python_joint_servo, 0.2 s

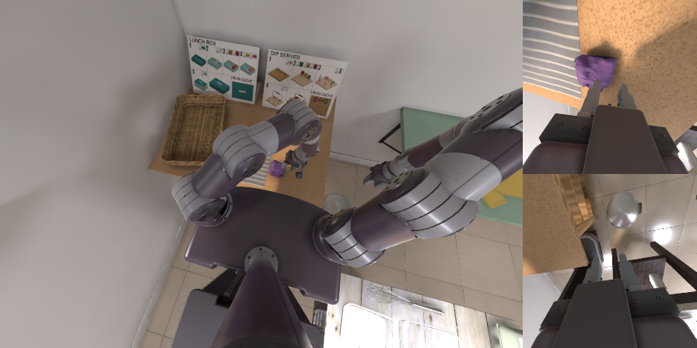R joints 34 28 23 114 1 15 -36, 331 -373 1001, 1 0 -100, 0 -100 0, 34. L joints -41 55 29 76 -21 31 59, 377 -30 876, 0 25 -97, -1 -97 -25, 34. Torso joints 840. Base. Camera -2 11 1690, 35 9 -93, 25 -97 0
right.servo_j([0.599, 0.483, 0.401, 1.991, 0.020, 0.255, -0.622])
right.gripper.move(0.034)
left.servo_j([-0.713, 0.967, 0.498, 1.326, -0.369, 0.548, 1.035])
left.gripper.move(0.034)
torso.move(0.840)
base.move(0.000, 0.000, 0.000)

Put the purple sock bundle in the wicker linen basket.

right.servo_j([0.601, 0.485, 0.401, 1.989, 0.023, 0.256, -0.626])
left.servo_j([-0.713, 0.968, 0.499, 1.325, -0.365, 0.544, 1.033])
